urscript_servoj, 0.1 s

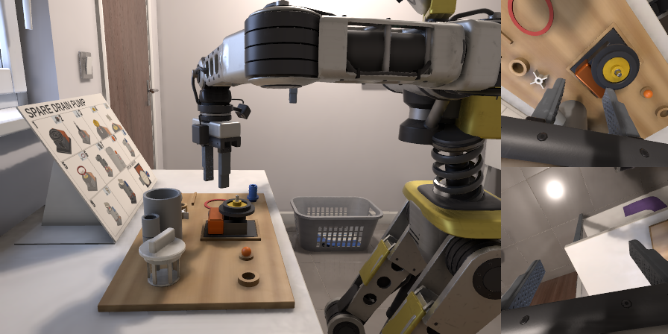R joints 11 103 7 126 -69 96 -144, 298 -358 1060, 0 0 -100, 0 100 0, 110. L joints 91 24 -96 91 91 -84 109, 458 68 919, -1 0 -100, -67 74 1, 50. Torso joints 403. Base. Camera 326 761 1130, 8 -96 -26, -100 -9 2
servoj([0.1834, 1.8027, 0.1196, 2.1917, -1.2060, 1.6798, -2.5084]) # right
rq_move(0) # right
servoj([1.5829, 0.4159, -1.6812, 1.5943, 1.5833, -1.4692, 1.9091]) # left
rq_move(140) # left
set_torso([0.403])
set_base([0.000, 0.000, 0.0000])

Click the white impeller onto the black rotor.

servoj([0.1834, 1.8033, 0.1200, 2.1904, -1.2052, 1.6803, -2.5095]) # right
servoj([1.5297, 0.2938, -1.6819, 1.3384, 1.5604, -1.4428, 2.0506]) # left
rq_move(132) # left
set_base([0.000, 0.000, 0.0001])
